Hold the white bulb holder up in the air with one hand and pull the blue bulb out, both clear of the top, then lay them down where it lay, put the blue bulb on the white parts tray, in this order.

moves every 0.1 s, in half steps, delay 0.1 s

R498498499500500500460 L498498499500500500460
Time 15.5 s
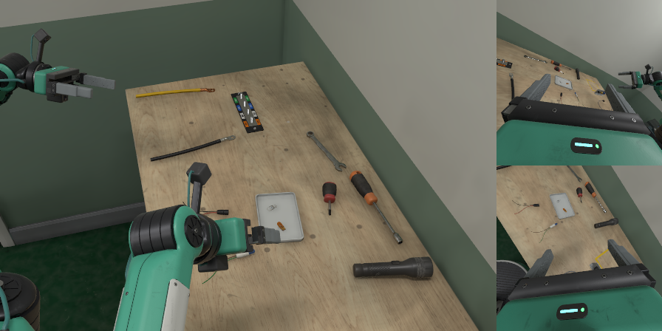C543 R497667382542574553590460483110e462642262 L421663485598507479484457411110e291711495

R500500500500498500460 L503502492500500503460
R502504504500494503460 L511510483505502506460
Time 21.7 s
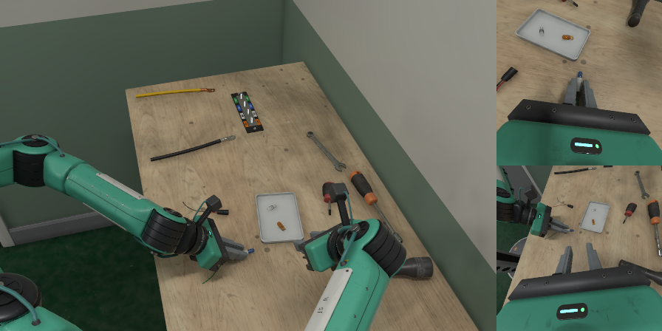C543 R525694404462569561585500553028e496661292 L496733427569567526535500406012e380696463

R479500514502492501500 L498474496500516500500
R474502518502490501500 L500468497500524500500
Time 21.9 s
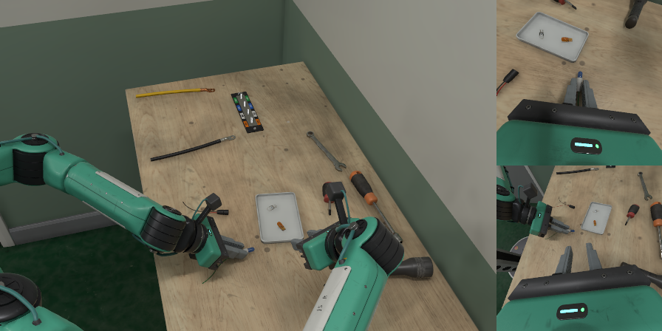C543 R524695405461569561584500554028e496661293 L496732427570567526534500406012e379695464

R472504519502490501500 L500462497500530500500
R471502521502492501500 L498460496498532499500
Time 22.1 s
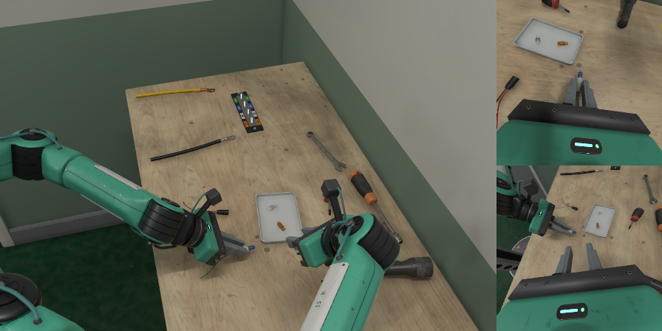C543 R521695407458568559582500558028e497662294 L497728427572567519524501403012e378693467

R470500522502492501500 L499460494498534499500
R468500521502490501500 L498460496500534500500
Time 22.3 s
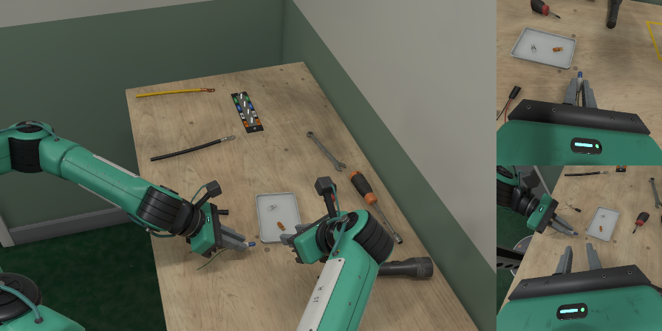C543 R518696409455568558580500561028e498663296 L497723426574567509512500401012e377690470

R468502521502490501500 L498460496500534500500
R471500521502490501500 L497460498500536500500
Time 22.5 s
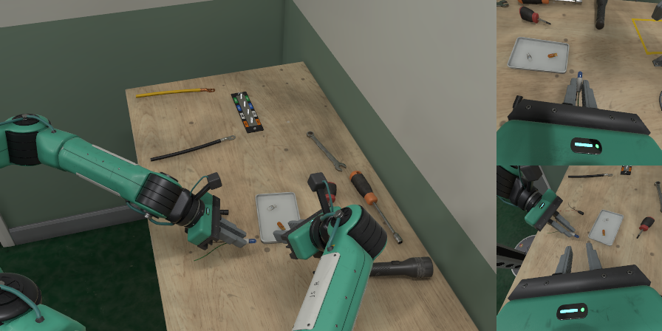C543 R515696412453567557577501564028e499663297 L497719426574567500499501400012e375687473

R471500521502490501500 L498460499498534499500
R468500521502492501500 L497460500498534499500
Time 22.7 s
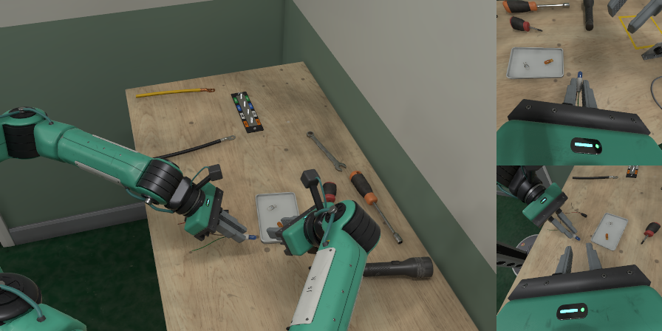C543 R513697414451567556575501566028e500664299 L497716426574567492489501401012e374684475

R470498520502492501500 L496460502500534500500
R474498518503490500500 L496462502500534500500
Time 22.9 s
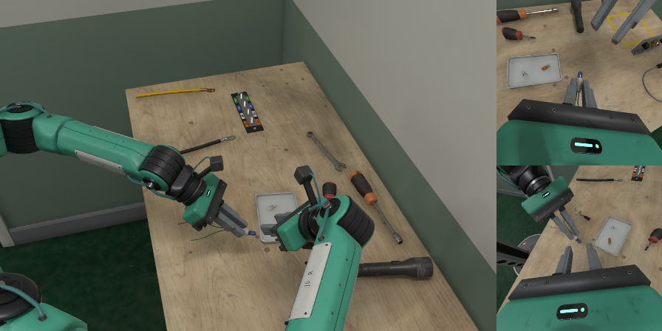C543 R509697417448566554572501569028e501665301 L497711426572567480472500404012e373682476

R475498516502490501500 L497466500500534500500
R480498512502492501500 L497472500500534500500
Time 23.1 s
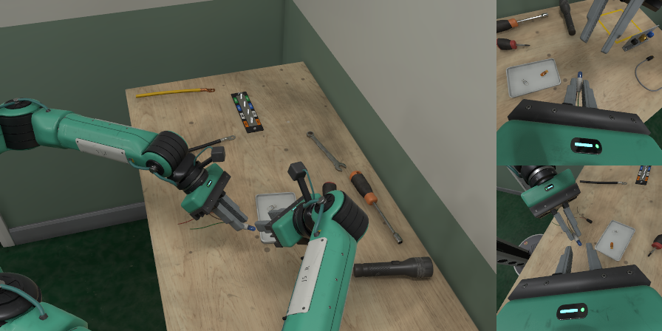C543 R506697419446566553570500572028e502666303 L497707426568567471460500408012e373680477

R484498508502492501500 L494478501500532500500
R486498505502492501500 L494482501498526499500
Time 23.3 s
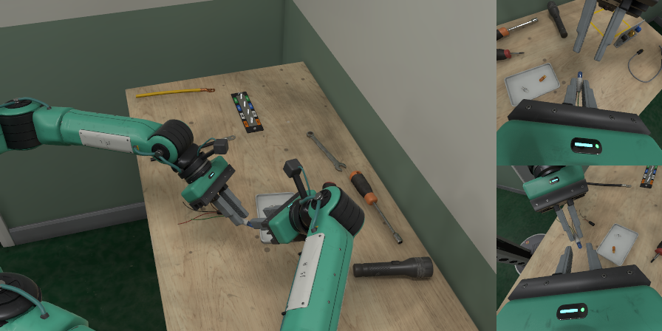C543 R504697420444565551567500574028e503667305 L497704426563567462448500414012e374680476

L494488501498520499500
R494496501500498500500 L496492499500512500500
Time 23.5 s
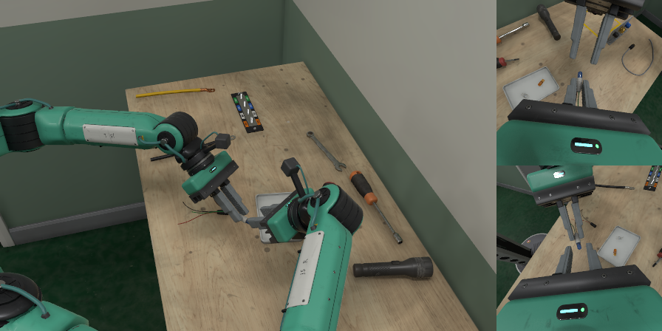C543 R503697421442564550565500576028e503667306 L496702427559567455440500420012e375681475

L497496498
hold
